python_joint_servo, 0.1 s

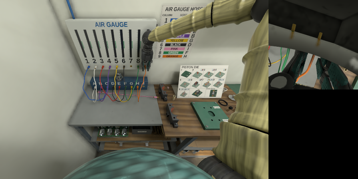R joints 135 33 35 98 -58 -60 51, 795 -242 1136, 10 -2 -99, -18 -98 0, 28. Torso joints 712. Base. Camera 131 -17 1564, 70 -14 -70, -19 -98 0
arm.servo_j([2.362, 0.574, 0.611, 1.717, -1.015, -1.052, 0.887])
arm.gripper.move(0.028)
torso.move(0.712)
base.move(0.000, 0.000, 0.000)

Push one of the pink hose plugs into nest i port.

arm.servo_j([2.400, 0.600, 0.625, 1.727, -0.958, -1.138, 0.892])
arm.gripper.move(0.038)
